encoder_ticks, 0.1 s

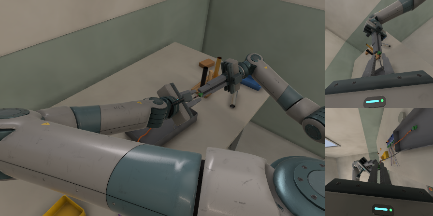R joints 46 -1 -22 61 -85 92 29, 638 124 237, -32 93 -19, -19 -26 -95, 9. L joints 81 64 -110 123 -16 -13 -124, 610 163 241, 60 -71 -36, -76 -38 -53, 25. Torso joints 796. Camera 12 425 759, 72 -17 -67, -20 -98 3
2574,2042,1795,2739,1081,3092,2379,9,2971,2771,797,3445,1871,1902,641,25,796

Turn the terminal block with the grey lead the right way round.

2572,2044,1793,2742,1086,3088,2789,0,2981,2773,792,3443,1877,1907,640,25,796
